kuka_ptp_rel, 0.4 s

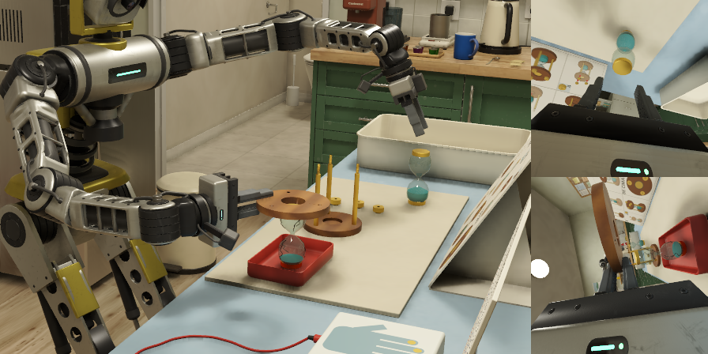R joints 50 29 -16 51 -61 79 9, 612 -210 974, 31 95 0, 0 0 -100, 12. L joints 108 48 -106 65 -92 71 -144, 623 399 989, 41 12 -90, -31 95 -1, 56. Torso joints 348. Base. Camera 1401 -1405 1451, -53 80 -29, 83 56 3

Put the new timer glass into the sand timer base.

R: GRIP(0.1)
L: PTP_REL {A1 -0.49, A2 0.01, A3 -0.15, A4 -0.22, A5 -0.17, A6 -0.44, A7 -0.87}
